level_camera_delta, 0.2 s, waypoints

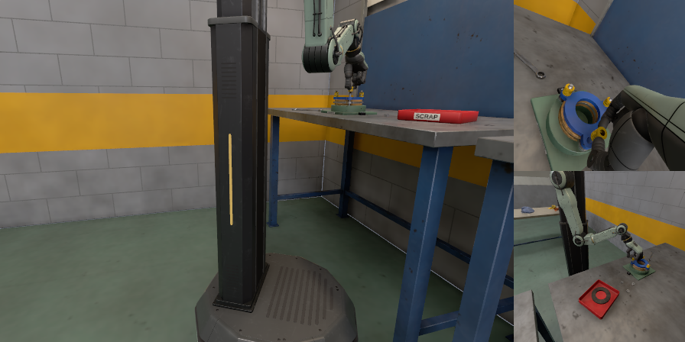R 427 -23 1339, 0 100 0, 65 0 76, 6, tips 22 37 128, 24 72 131, 8 54 76, -14 52 68. Base. Camera 942, 0 26 97, 100 -1 0

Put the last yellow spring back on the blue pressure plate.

R500506499500500500494t501506498i501493497m500499501r500500500 B500500500
